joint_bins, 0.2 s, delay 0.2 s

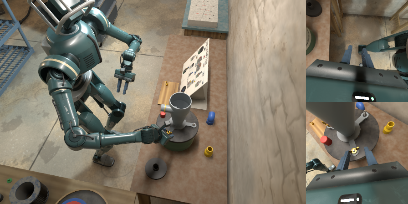R joints 59 56 -70 80 -75 47 -47, 577 -262 178, 39 57 -72, 82 -57 0, 44. L joints 43 25 -64 127 -112 77 -18, 271 -58 221, -14 -61 -78, -97 23 -1, 29. Torso joints 417. Base. Camera 624 -859 1198, -13 61 -78, 98 19 -1

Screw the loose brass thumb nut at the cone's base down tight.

130 121 129 120 128 130 126 102 128 128 128 128 128 128 128 68 128 128 128 128
